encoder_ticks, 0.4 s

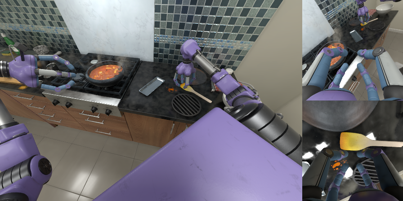R joints 15 61 89 118 -146 -90, 473 -626 48, -13 -1 -99, -83 54 10, 46, tips 0 -33 179, 32 0 178, 0 32 179, -33 0 179. L joints 50 0 82 120 -140 120, 670 29 288, 2 -87 -50, -87 -26 41, 49, tips 0 35 179, 35 0 179, 0 -34 179, -35 0 179. Camera 84 -45 604, 54 -37 -76, -57 -82 0
2221,2742,3055,3393,386,1022,46,0,-33,179,32,0,178,0,32,179,-33,0,179,2619,2051,2977,3414,458,3417,49,0,35,179,35,0,179,0,-34,179,-35,0,179

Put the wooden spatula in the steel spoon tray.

2088,2881,3033,3466,442,1000,46,0,-33,179,33,0,179,0,33,179,-33,0,179,2619,2051,2976,3414,456,3417,50,0,35,179,35,0,179,0,-35,179,-35,0,179
